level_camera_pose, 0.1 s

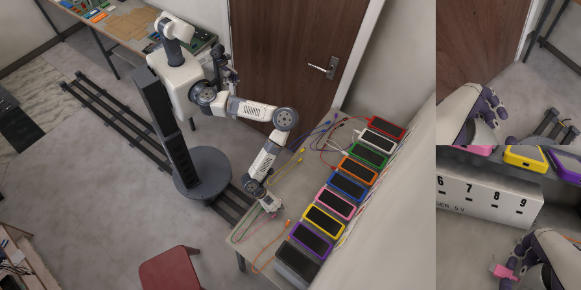R 156 1295 483, 29 93 21, 60 0 -80, 6, tips 18 30 107, 19 57 108, 6 45 65, -10 41 58, -22 41 52. L -49 1238 1228, -17 74 -65, -83 -46 -31, 14, tips 17 -26 106, 17 -67 108, 7 -43 74, -10 -40 66, -21 -39 60. Base. Camera 2104, -9 84 54, 99 10 0
R539824371529593521560500420006t500500500i500500500m500500500r500500500l500500500 L488809557483574435417454469014t500500500i500500500m500500500r500500500l500500500 B500500500

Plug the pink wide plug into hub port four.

R540822372529593520557500418000t500502498i501495497l501500500 L488809557483574435417454469015t500501501l501500499
